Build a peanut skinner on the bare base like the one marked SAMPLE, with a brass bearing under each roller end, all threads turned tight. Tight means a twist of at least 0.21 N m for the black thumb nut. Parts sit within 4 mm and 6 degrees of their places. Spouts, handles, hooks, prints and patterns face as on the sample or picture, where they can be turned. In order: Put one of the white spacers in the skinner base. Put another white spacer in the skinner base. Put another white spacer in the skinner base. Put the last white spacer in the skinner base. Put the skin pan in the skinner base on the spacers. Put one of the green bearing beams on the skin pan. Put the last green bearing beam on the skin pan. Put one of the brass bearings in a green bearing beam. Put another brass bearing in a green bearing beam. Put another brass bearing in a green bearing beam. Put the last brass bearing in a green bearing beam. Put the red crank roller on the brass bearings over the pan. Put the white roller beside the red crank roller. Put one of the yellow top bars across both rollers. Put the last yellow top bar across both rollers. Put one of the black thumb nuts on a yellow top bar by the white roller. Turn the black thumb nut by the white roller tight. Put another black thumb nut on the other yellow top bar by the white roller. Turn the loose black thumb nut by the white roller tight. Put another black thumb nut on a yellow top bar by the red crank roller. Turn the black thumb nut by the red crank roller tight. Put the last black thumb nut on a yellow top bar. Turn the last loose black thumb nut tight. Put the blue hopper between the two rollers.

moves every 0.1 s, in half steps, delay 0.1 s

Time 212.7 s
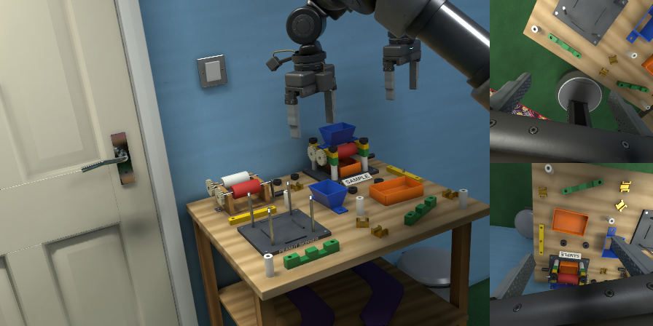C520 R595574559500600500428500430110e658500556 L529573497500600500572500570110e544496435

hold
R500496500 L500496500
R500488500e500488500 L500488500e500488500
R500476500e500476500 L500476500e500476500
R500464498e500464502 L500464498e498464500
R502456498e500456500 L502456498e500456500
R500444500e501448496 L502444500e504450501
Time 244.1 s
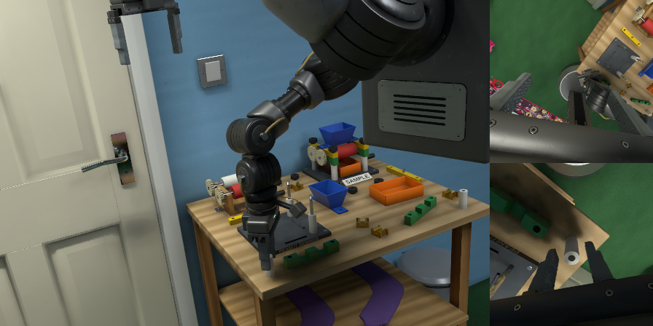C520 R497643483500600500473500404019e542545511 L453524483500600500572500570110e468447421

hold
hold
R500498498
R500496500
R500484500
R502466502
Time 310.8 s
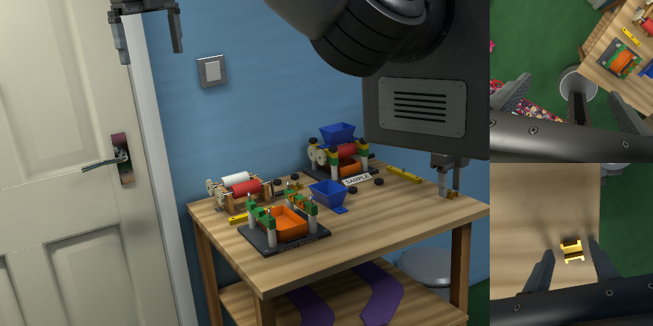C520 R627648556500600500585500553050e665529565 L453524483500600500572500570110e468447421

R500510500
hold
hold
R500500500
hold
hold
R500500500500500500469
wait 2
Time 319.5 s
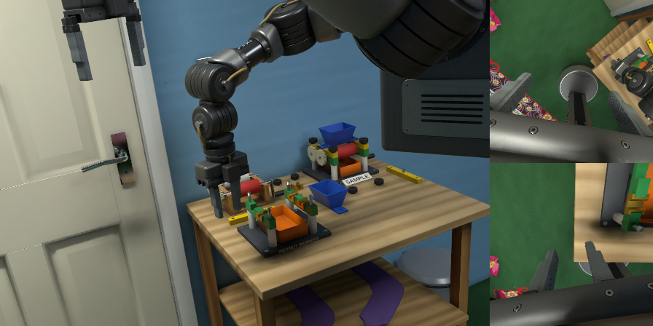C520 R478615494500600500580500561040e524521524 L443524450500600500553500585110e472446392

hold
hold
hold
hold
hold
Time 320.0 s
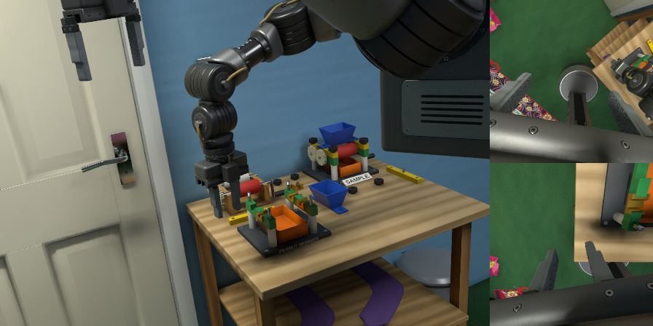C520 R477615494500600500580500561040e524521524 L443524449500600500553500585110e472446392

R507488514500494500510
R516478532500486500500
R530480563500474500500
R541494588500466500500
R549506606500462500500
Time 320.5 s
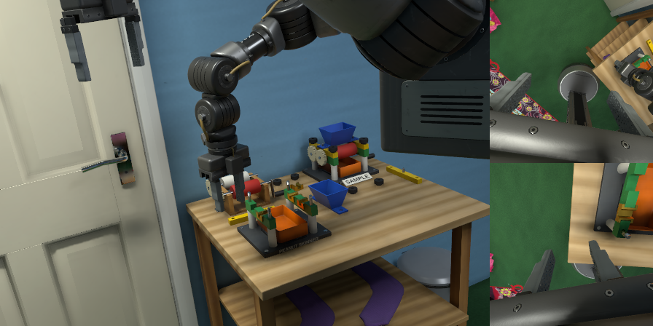C520 R481611502500600500572500570050e528517534 L443524449500600500553500585110e472446392

R553514609500460500500
R551518609500458500500
R551520609500458500500
R551522607500460500500
R551524607500460500500e554494556
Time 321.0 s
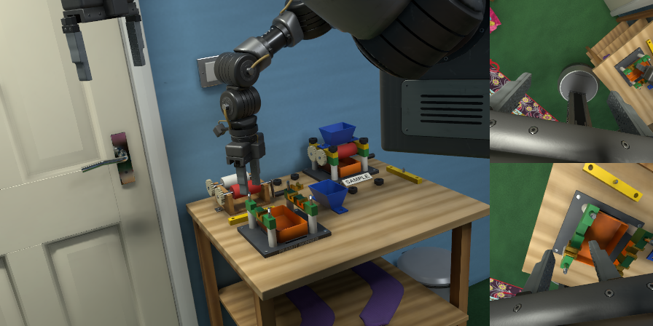C520 R493615529500600500544500590050e542516553 L443524449500600500553500585110e472446392

R551528609500460500500e551496550
R551530609500458500500e550500545
R549530604500458500500e549502539
R549530604500458500500e550506535
R547530606500460500500e551516531
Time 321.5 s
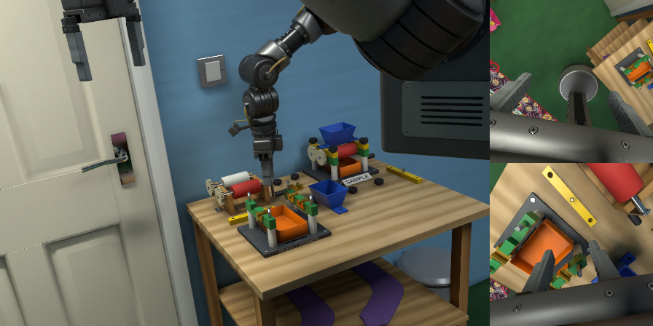C520 R505623555500600500510500600050e555515564 L443524449500600500553500585110e472446392

R549536604500460500500e547530528
R549538604500458500500e544538524
R549538604502458500500e537536518
R548542602502458500500e530542511
R545544595502462500500e522550503
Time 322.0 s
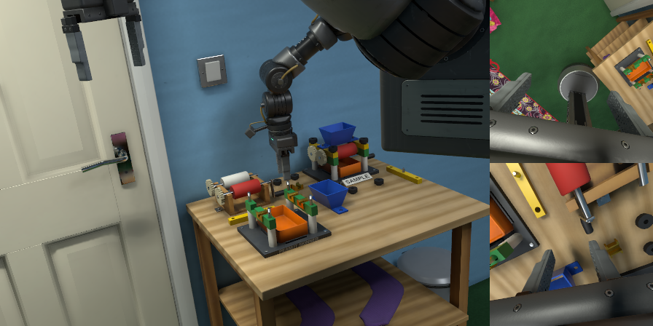C520 R517631581500600500475500597050e565524569 L443524449500600500553500585110e472446392

R538544582500466500500e514550493
R529540565500470500500e501548486
R518538541500478500500e494544482
R510530522502486500500
R505518507
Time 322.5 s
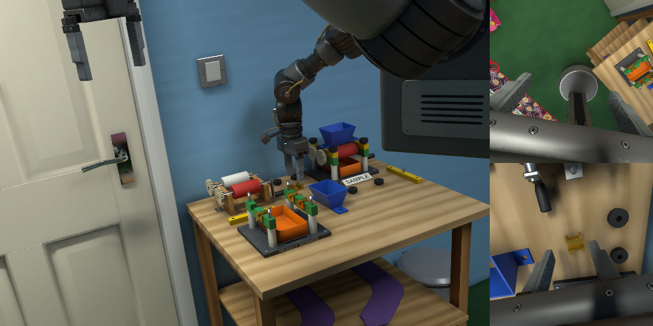C520 R525642598500600500452500588050e565535566 L443524449500600500553500585110e472447392

hold
hold
hold
R498500500
hold
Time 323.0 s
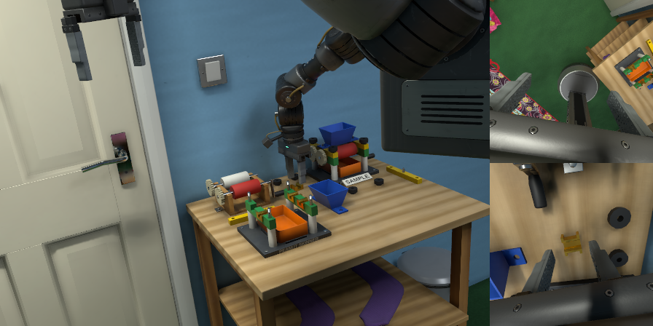C520 R525643598500600500451500587050e565536566 L443524449500600500553500585110e472447392

hold
R500516500498502500500
R500530500498504500500
R500532500
R498524500500502500500
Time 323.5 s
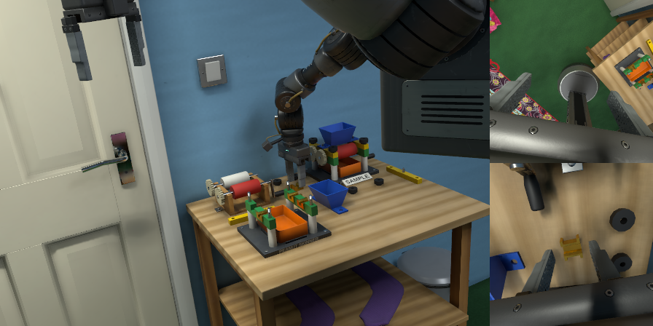C520 R525648598500600499453501588050e562541563 L443524449500600500553500585110e472447392

R500516500
R500510500
hold
hold
hold
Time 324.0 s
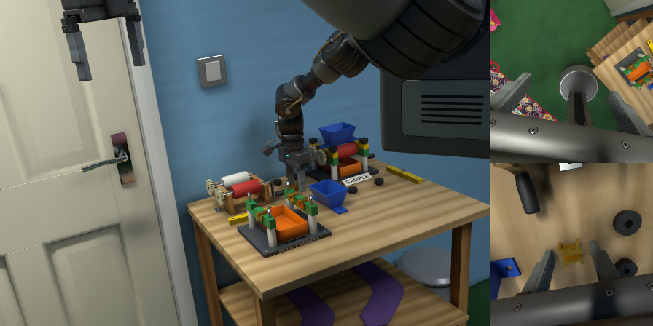C520 R525650598500600499453501588050e561544561 L443524449500600500553500585110e472447392

R500500500500500500469
hold
hold
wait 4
R500498500
R500492498500502500500
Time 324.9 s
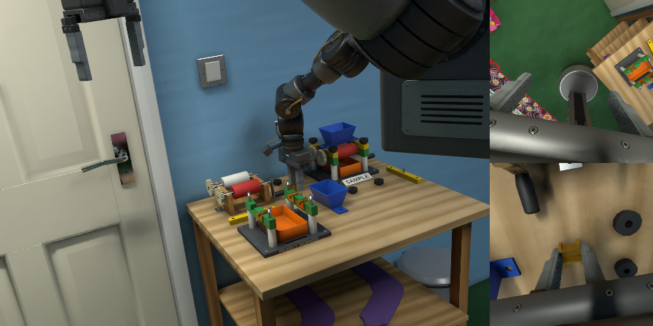C520 R525650598500600499453501588027e561544561 L443524449500600500553500585110e472447392

R498476498500510500500
R497456493500520500500
R491438484500530500500
R487428473500536500500
R480428459500540500500
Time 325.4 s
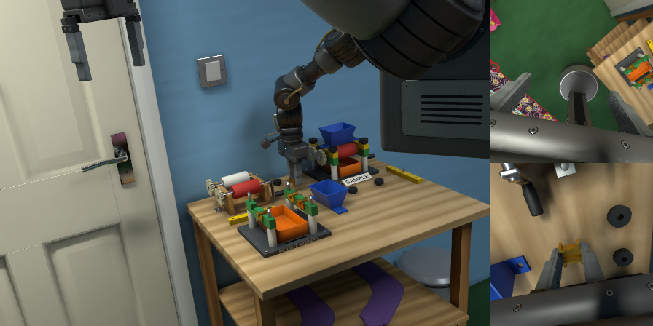C520 R524641596500600500467500594027e566533568 L443524449500600500553500585110e472447392

R478434450500542500500
R473442443500542500500
R470450438498542500500
R469454436498542500500
R469460432498542500500
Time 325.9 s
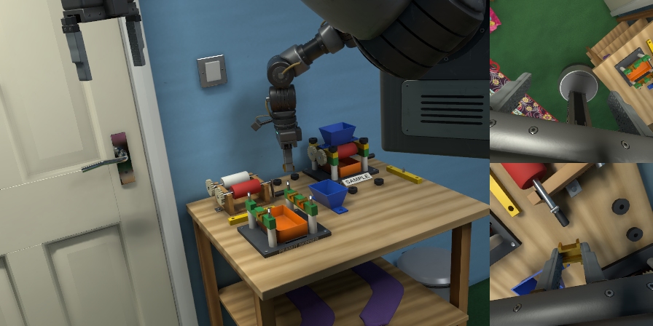C520 R517625582500600500505500600027e569526571 L443524449500600500553500585110e472447392

R467464432500542500500
R466468429500542500500
R464472427500542500500
R464474427500542500500
R465478425498542500500
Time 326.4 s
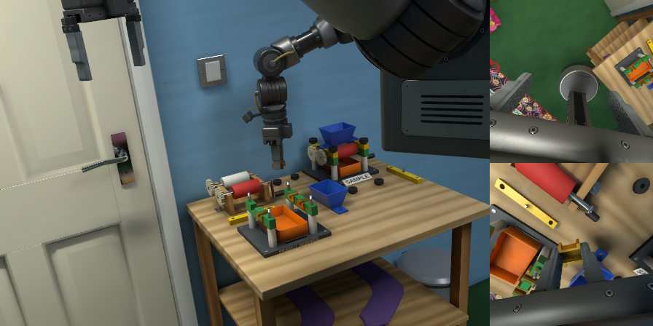C520 R509618566499600500536500593027e564525569 L443524449500600500553500585110e472447392

R465482425498542500500e458492477
R465488425500542500500e452484474
R463490425500542500500e447482468
R463496423500542500500e454492468
R463500423500542500500e454502464
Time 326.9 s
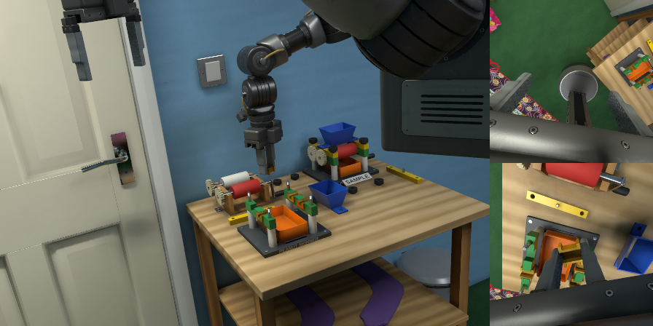C520 R500614546499600500570500572027e553522562 L443524449500600500553500585110e472446392

R467512426500542500500e451508459
R466520429498542500500e452514455
R473538443498540500500e462526459
R480548459500536500500
R490546478500524500500
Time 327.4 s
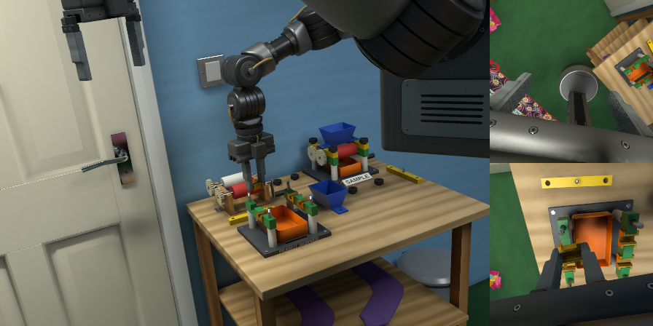C520 R493621530500600500590500544027e543527552 L443524449500600500553500585110e472447392

R496534491
R502520500
R502508502
hold
hold
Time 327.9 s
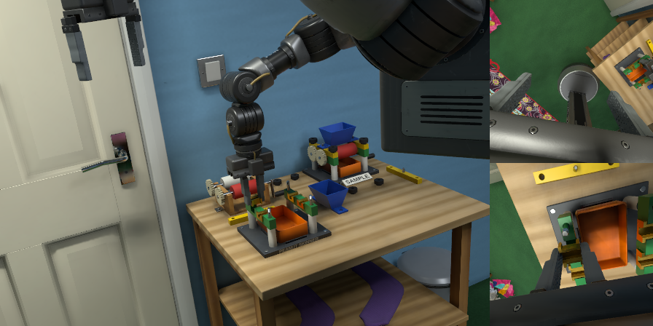C520 R492626529500600500592500540027e542531550 L443524449500600500553500585110e472447392

hold
R500500500502500500500
R500504500
R502508500
R502512500
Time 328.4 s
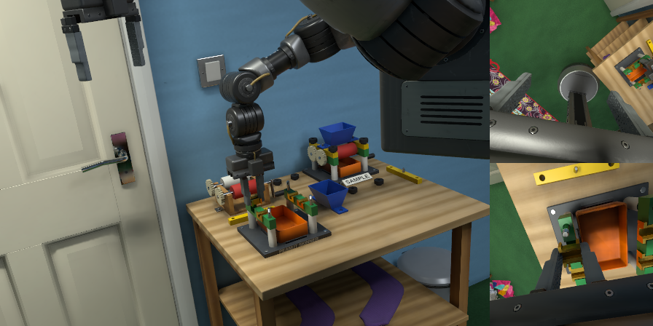C520 R492627529500600500592500540027e542531550 L443524449500600500553500585110e472447392

R500518500
R500522500
R500520500
R500514500
R500508500
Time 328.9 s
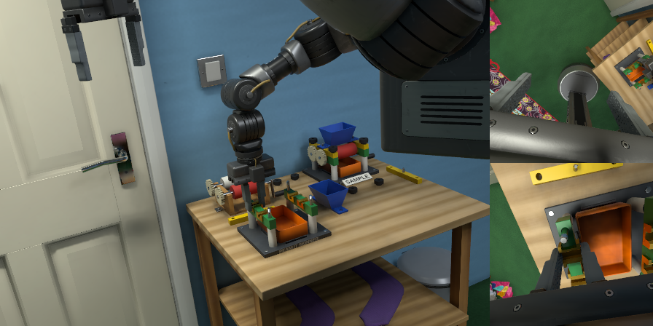C520 R492631530500600500592500540027e542534549 L443524449500600500553500585110e472447392

hold
R500500500
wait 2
R500500500500500500540
R500500500500500500540
R500500500500500500540
R500500500500500500540
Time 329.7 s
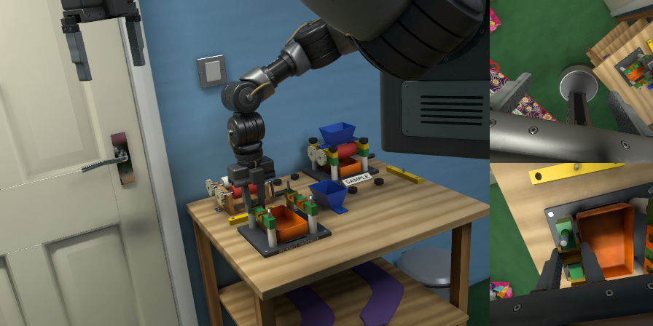C520 R492632529500600500592500540042e542534548 L443524449500600500553500585110e472447392

R500500500500500500540
R502500500500500500540
R502500500500500500527
hold
hold
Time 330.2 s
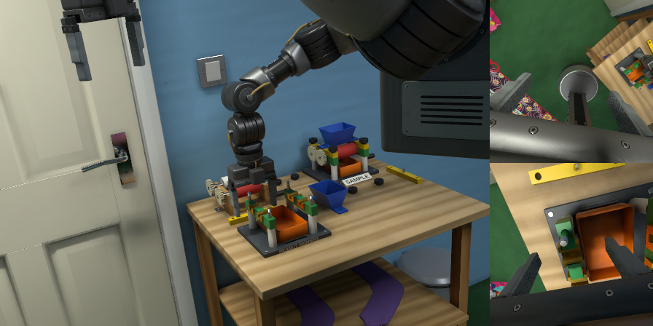C520 R492632530500600500592500540098e542534549 L443524449500600500553500585110e472447392

hold
R499492506
R498478520504500503500
R494468548507500504500
R492466576511500504500
R489470600515498505500
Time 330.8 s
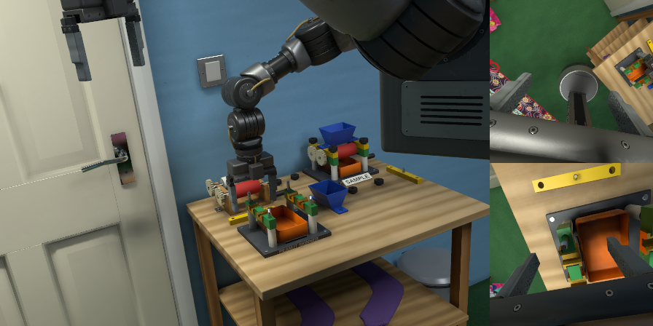C520 R491627538497600505592500540098e544530552 L443524449500600500553500585110e472447392

R489476610517498508500
R488480614517498508500
R488484614515500507500
R488490604513500505500
R490496588513500505500
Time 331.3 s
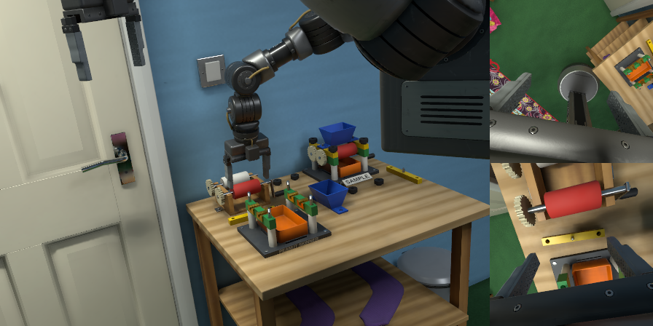C520 R488623562492598516591500541098e547526556 L443524449500600500553500585110e472447392

R493504564511498504500
R496512540
R498514520504500503500
hold
R500502502502500500500
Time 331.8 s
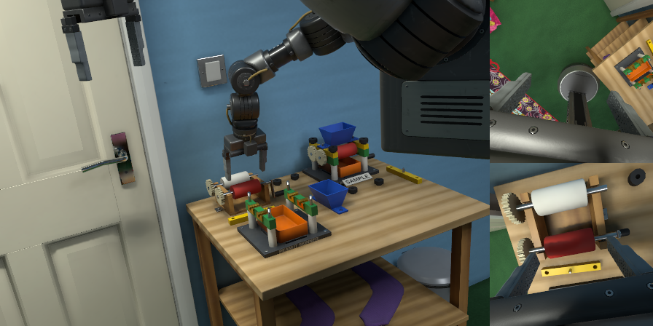C520 R487625574490597522591500542098e547528556 L443524449500600500553500585110e472447392

R500500500
hold
R500500500
R496508497500502500500
R493518496500504500500
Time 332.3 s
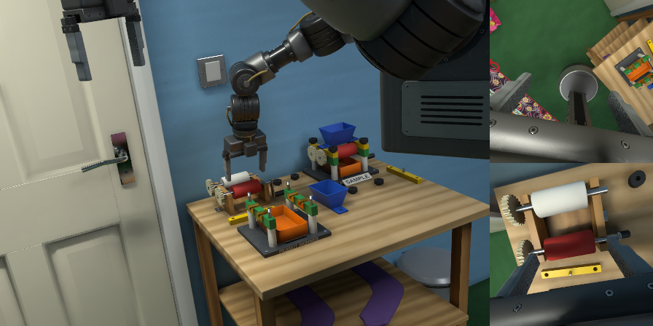C520 R486625575490597523591500542098e547528555 L443524449500600500553500585110e472447392

R493534496
R496540497
R500534500
R500518500
R500506500
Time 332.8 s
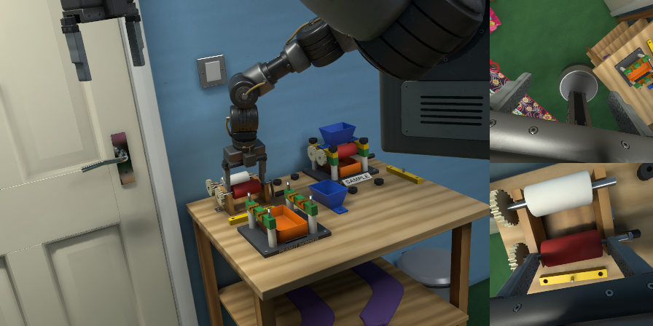C520 R485633574490597523592500540098e544534551 L443524449500600500553500585110e472447392

hold
hold
hold
R500500500500500500477
hold
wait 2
